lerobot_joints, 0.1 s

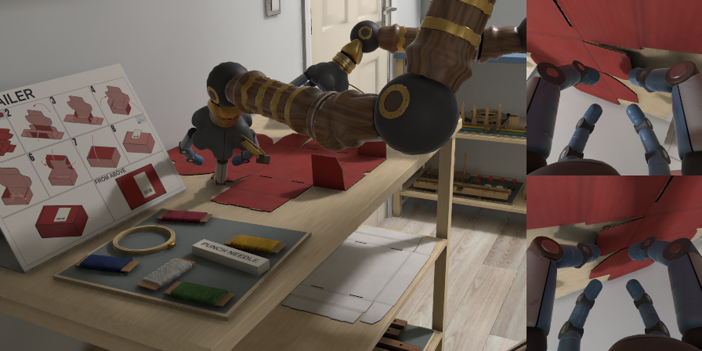R joints 83 26 -96 98 49 -56 -43, 695 -192 52, 51 48 -71, 41 60 69, 59, tips 0 -39 179, 39 0 179, 0 39 179, -39 0 179. L joints 76 29 -97 97 49 -53 -37, 701 154 52, 49 -50 -71, -39 61 -69, 59, tips 0 39 179, 39 0 179, 0 -39 179, -39 0 179. Torso joints 503. Base. Camera -83 1254 485, 49 -81 -33, -86 -51 -5
{"right_j1.pos": 82.7, "right_j2.pos": 25.7, "right_j3.pos": -95.6, "right_j4.pos": 98.3, "right_j5.pos": 48.7, "right_j6.pos": -56.1, "right_j7.pos": -42.6, "right_grip.pos": 30, "right_thumb_x.pos": 0.0, "right_thumb_y.pos": -38.9, "right_thumb_z.pos": 178.5, "right_index_x.pos": 39.4, "right_index_y.pos": 0.0, "right_index_z.pos": 179.0, "right_middle_x.pos": 0.0, "right_middle_y.pos": 39.3, "right_middle_z.pos": 179.0, "right_ring_x.pos": -39.4, "right_ring_y.pos": 0.0, "right_ring_z.pos": 179.0, "left_j1.pos": 76.3, "left_j2.pos": 29.1, "left_j3.pos": -96.6, "left_j4.pos": 97.3, "left_j5.pos": 48.6, "left_j6.pos": -52.5, "left_j7.pos": -37.5, "left_grip.pos": 30, "left_thumb_x.pos": 0.0, "left_thumb_y.pos": 39.5, "left_thumb_z.pos": 178.9, "left_index_x.pos": 39.5, "left_index_y.pos": 0.0, "left_index_z.pos": 178.6, "left_middle_x.pos": 0.0, "left_middle_y.pos": -39.4, "left_middle_z.pos": 178.6, "left_ring_x.pos": -39.5, "left_ring_y.pos": 0.0, "left_ring_z.pos": 178.6, "t1.pos": 503.5, "forward.pos": 0.0, "left.pos": 0.0, "turn_left.pos": 0.0}

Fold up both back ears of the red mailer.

{"right_j1.pos": 83.0, "right_j2.pos": 25.5, "right_j3.pos": -95.7, "right_j4.pos": 98.6, "right_j5.pos": 49.3, "right_j6.pos": -56.1, "right_j7.pos": -42.6, "right_grip.pos": 22, "right_thumb_x.pos": 0.0, "right_thumb_y.pos": -35.0, "right_thumb_z.pos": 177.3, "right_index_x.pos": 39.6, "right_index_y.pos": 0.0, "right_index_z.pos": 179.1, "right_middle_x.pos": 0.0, "right_middle_y.pos": 39.6, "right_middle_z.pos": 179.1, "right_ring_x.pos": -39.6, "right_ring_y.pos": 0.0, "right_ring_z.pos": 179.1, "left_j1.pos": 76.2, "left_j2.pos": 28.8, "left_j3.pos": -96.6, "left_j4.pos": 97.6, "left_j5.pos": 49.1, "left_j6.pos": -52.4, "left_j7.pos": -37.3, "left_grip.pos": 23, "left_thumb_x.pos": 0.0, "left_thumb_y.pos": 34.1, "left_thumb_z.pos": 176.6, "left_index_x.pos": 39.7, "left_index_y.pos": 0.0, "left_index_z.pos": 178.7, "left_middle_x.pos": 0.0, "left_middle_y.pos": -39.6, "left_middle_z.pos": 178.7, "left_ring_x.pos": -39.6, "left_ring_y.pos": 0.0, "left_ring_z.pos": 178.7, "t1.pos": 503.4, "forward.pos": 0.1, "left.pos": -0.1, "turn_left.pos": 0.0}
